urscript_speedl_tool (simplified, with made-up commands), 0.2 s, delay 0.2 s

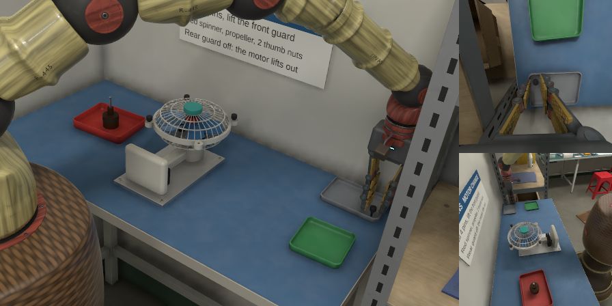R 381 718 968, -2 100 1, -84 -2 54, 22. Base. Camera 1565, 5 54 84, 100 -9 0

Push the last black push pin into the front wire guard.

speedl(in_tool([0.000, 0.000, 0.000, 0.00, 0.00, 0.00]), a=5)
rq_move(212)
set_base([0.000, 0.000, 0.00])
